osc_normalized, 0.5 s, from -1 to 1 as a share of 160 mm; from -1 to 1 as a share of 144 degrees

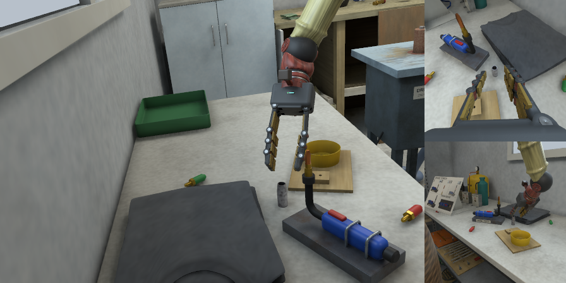R 648 -194 867, 55 47 -69, 65 -76 -1, 46. Camera 1091 444 1264, -37 -84 -40, -89 45 -12

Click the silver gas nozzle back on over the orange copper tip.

[-0.004, 0.001, -0.049, 0.007, -0.010, 0.002, 0.30]
